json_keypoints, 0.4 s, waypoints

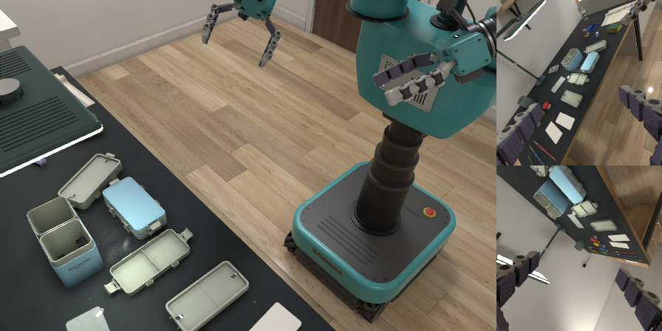R 557 -173 324, 78 37 -50, -56 77 -31, 116. L 485 133 359, 69 -52 -50, -71 -61 -35, 116. Camera 1043 426 757, -47 -53 -70, -75 66 0
{"right": {"points": [462.6, -217.9, 384.2, 594.7, -225.6, 345.2, 518.5, -121.1, 303.4]}, "left": {"points": [401.2, 195.5, 418.5, 436.4, 91.5, 335.0, 532.7, 175.1, 382.4]}}

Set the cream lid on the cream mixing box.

{"right": {"points": [462.7, -218.9, 334.5, 594.9, -226.6, 295.8, 518.7, -122.1, 253.8]}, "left": {"points": [401.0, 195.5, 367.9, 436.4, 91.5, 284.6, 532.6, 175.1, 332.0]}}
